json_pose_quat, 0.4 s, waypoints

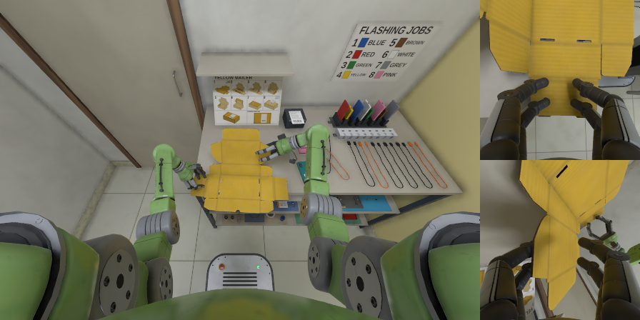R 589 -113 145, 12 76 -64, -75 50 44, 57, tips 18 -37 147, 18 36 147, -18 37 147, -18 -36 147. L 497 203 25, -2 -42 -91, -100 5 0, 36, tips 18 26 147, 18 -25 147, -18 -24 146, -18 26 146. Base. Head 0 56. Camera 102 -3 810, 56 0 -83, 0 -100 0
{"right": {"position": [0.589, -0.113, 0.145], "rotation": [0.223, -0.350, 0.836, 0.359], "gripper": 0.057, "thumb": [0.018, -0.037, 0.147], "index": [0.018, 0.036, 0.147], "middle": [-0.018, 0.037, 0.147], "ring": [-0.018, -0.036, 0.147]}, "left": {"position": [0.497, 0.203, 0.025], "rotation": [0.154, 0.673, -0.708, 0.147], "gripper": 0.036, "thumb": [0.018, 0.026, 0.147], "index": [0.018, -0.025, 0.147], "middle": [-0.018, -0.024, 0.146], "ring": [-0.018, 0.026, 0.146]}, "base": [0.000, 0.000, 0.000], "head": [0.000, 0.978]}

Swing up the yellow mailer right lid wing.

{"right": {"position": [0.509, -0.110, 0.160], "rotation": [0.261, -0.514, 0.747, 0.330], "gripper": 0.055, "thumb": [0.018, -0.036, 0.146], "index": [0.018, 0.034, 0.147], "middle": [-0.018, 0.035, 0.147], "ring": [-0.018, -0.034, 0.147]}, "left": {"position": [0.495, 0.202, 0.017], "rotation": [0.158, 0.673, -0.708, 0.147], "index": [0.018, -0.026, 0.147], "middle": [-0.018, -0.031, 0.149], "ring": [-0.018, 0.028, 0.149]}}
